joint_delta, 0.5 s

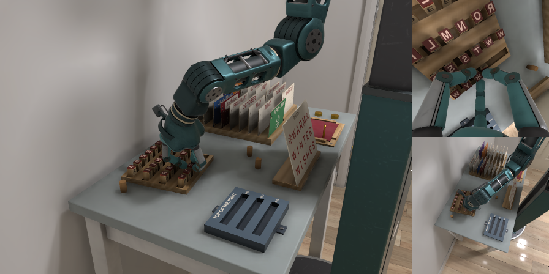R joints -71 5 80 -31 -69 -155, 260 263 41, 11 -39 -91, -71 -67 20, 15, tips 0 -18 152, 12 7 151, -14 8 152. Torso joints 825. Base. Camera -238 854 472, 55 -72 -43, -80 -60 -1

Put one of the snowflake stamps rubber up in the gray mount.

R500493543507470481486t500502499i500500501m503498498 B500500500
